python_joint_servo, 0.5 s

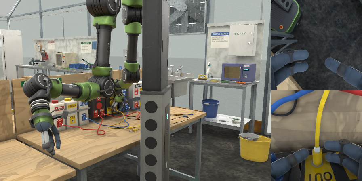R joints 51 1 78 -30 -57 -105, 329 -569 46, 18 3 -98, 35 93 10, 26, tips 0 -22 129, 12 21 131, -12 21 130. L joints 75 -1 104 -35 -80 -146, 97 621 204, -24 -11 -97, -42 91 0, 27, tips 0 23 130, 12 -22 131, -12 -21 131. Torso joints 830. Base. Camera -403 1331 546, 28 -95 -16, -96 -29 0
right.servo_j([0.897, 0.014, 1.357, -0.531, -0.991, -1.830])
right.gripper.move(0.026)
right.move_thumb(0.000, -0.022, 0.129)
right.move_index(0.012, 0.021, 0.131)
right.move_middle(-0.012, 0.021, 0.130)
left.servo_j([1.303, -0.016, 1.824, -0.613, -1.391, -2.556])
left.gripper.move(0.027)
left.move_thumb(0.000, 0.023, 0.130)
left.move_index(0.012, -0.022, 0.131)
left.move_middle(-0.012, -0.021, 0.131)
torso.move(0.830)
base.move(0.000, 0.000, 0.000)

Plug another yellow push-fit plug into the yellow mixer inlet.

right.servo_j([0.910, -0.024, 1.441, -0.507, -1.030, -1.875])
right.gripper.move(0.027)
right.move_thumb(0.000, -0.022, 0.130)
right.move_index(0.012, 0.022, 0.131)
right.move_middle(-0.012, 0.022, 0.130)
left.move_index(0.012, -0.022, 0.130)
